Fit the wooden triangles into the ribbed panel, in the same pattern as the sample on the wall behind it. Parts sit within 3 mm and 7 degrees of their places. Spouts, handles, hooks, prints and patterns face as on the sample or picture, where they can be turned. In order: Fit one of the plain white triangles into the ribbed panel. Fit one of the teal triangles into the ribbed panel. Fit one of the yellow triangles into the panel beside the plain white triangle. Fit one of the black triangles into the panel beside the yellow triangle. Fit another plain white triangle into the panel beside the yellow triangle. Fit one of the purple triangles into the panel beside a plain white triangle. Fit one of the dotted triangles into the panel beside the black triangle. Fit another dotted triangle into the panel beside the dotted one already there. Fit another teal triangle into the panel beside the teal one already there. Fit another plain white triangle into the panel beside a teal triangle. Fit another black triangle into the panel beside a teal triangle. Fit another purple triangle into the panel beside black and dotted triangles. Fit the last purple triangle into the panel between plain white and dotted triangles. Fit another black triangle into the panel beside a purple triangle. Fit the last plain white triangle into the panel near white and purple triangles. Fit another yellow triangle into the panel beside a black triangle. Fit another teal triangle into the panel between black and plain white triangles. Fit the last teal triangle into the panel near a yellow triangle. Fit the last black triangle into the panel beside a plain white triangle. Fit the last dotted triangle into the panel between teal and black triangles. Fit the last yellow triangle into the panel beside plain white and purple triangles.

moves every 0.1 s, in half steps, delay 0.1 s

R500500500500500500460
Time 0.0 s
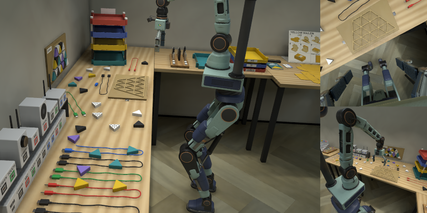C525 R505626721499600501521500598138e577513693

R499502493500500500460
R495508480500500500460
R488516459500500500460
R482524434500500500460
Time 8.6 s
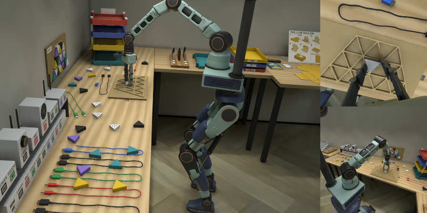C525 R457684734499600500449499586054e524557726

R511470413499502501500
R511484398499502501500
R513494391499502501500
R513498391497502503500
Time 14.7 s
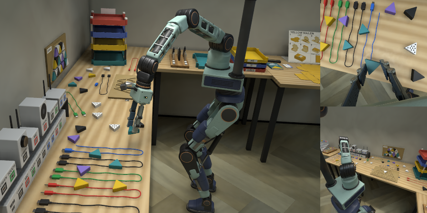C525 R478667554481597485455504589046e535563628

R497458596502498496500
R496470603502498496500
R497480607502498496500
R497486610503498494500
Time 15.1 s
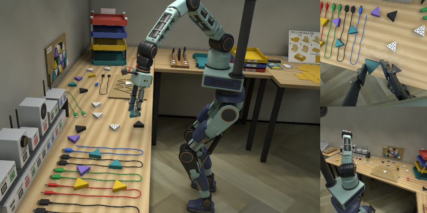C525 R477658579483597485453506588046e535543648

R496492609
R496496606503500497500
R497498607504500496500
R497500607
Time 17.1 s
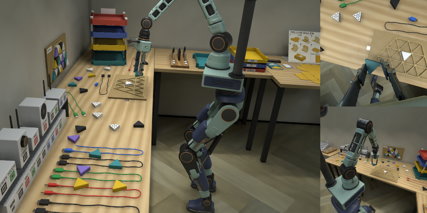C525 R474653696486599491451501587046e548525706

R497504607501500504500
R497510607
R497518605500500503500
R496526603500500503500e501528562
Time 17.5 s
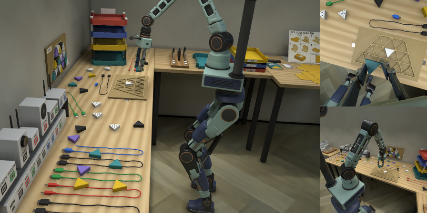C525 R474655723484598491450500587046e550528720

R497534602501500504500
R499542600501500504500
R497548593500500503500
R497554590500500503500
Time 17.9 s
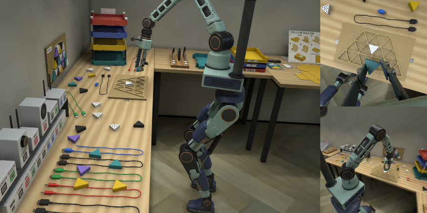C525 R473663742482598490450500587046e550534731

R498560582500500503500
R498560568500500503500
R499554548
R499548531501500501500
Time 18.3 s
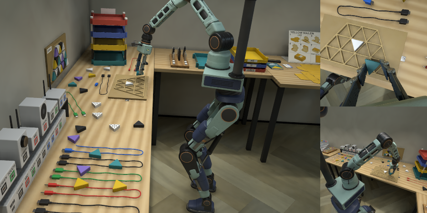C525 R473676759481598489450500587046e547547744

R501534516
R501522507
hold
R499502499
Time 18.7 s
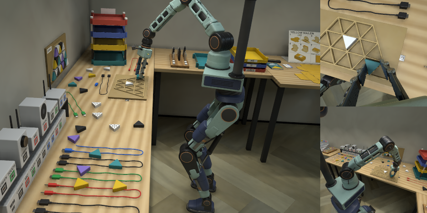C525 R473683762480597490450499587046e545553748

hold
hold
R500506500
R500512500499500501500
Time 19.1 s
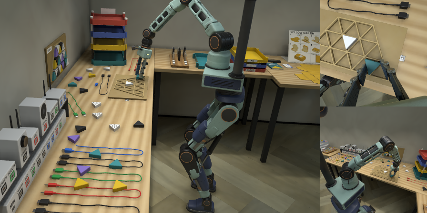C525 R473683762480598490450499587046e545553748

R500514500
R501514501
R500510500
R500504500500498500510
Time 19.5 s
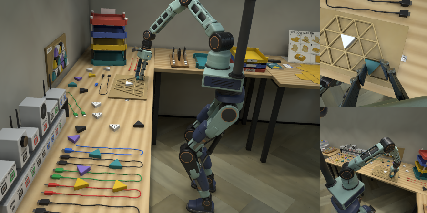C525 R473686762480597489450499587046e545555749

R500500500500498500505
hold
hold
hold
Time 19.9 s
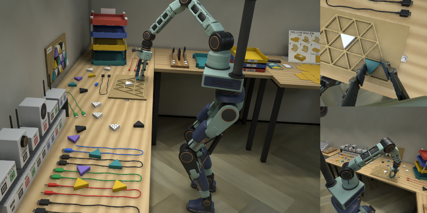C525 R473686762480597489449499586052e545555749

R500490500
R500476500500502500512
R500460500500508500500
R500452500500514500500
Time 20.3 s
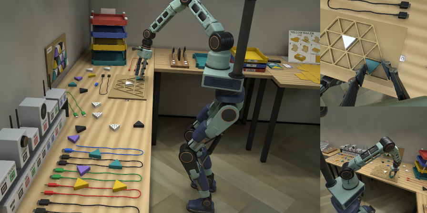C525 R473682762480597489451499587059e546554749

R500458500500518500500
R500472500500518500500
R500488500
hold
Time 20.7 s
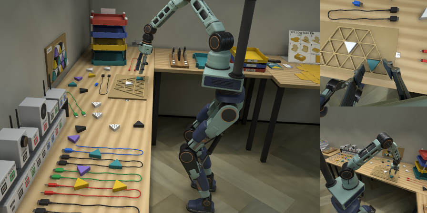C525 R473674762478597492462499592063e548547744

hold
hold
B501500500
B507500500
R499500501 B519499500
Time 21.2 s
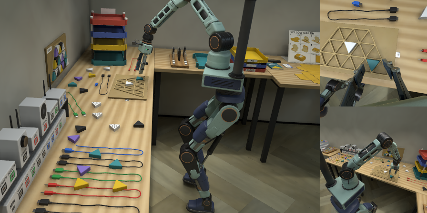C525 R473674762478597492462499592064e548546744

B533498500
B545498500
B553497500
B558497500
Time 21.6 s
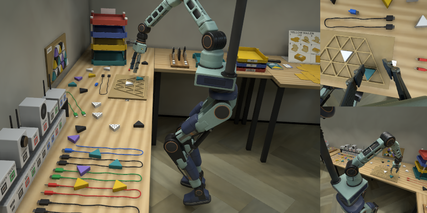C525 R460674766478597492462499592064e535547747

R500500500 B561497500
B560497500
B555497500
R501500501500502500500 B546498500
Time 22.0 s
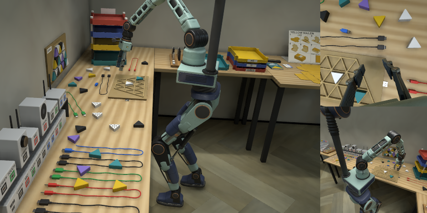C525 R435674773478597492461499592064e510547754

B535499501
R501498499500500500500 B523499501
R501498499 B510499500
hold
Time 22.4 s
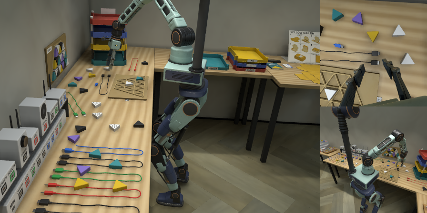C525 R418675777479597492462499592064e493547759

hold
hold
hold
hold
